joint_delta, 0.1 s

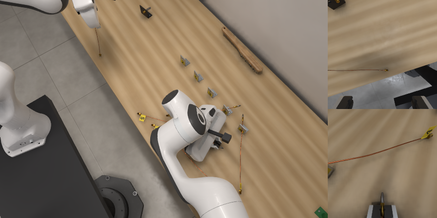R joints -30 81 79 106 -112 110 -42, 648 -170 15, 28 -62 -73, -91 -41 0, 5. L joints 61 -30 -71 135 -30 56 -190, 533 468 211, 7 -6 -100, -33 -94 3, 80. Camera 402 -320 954, 16 37 -91, 83 -55 -8

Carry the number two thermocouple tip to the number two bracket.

R497490507504511504497496 L499500500500500500500500
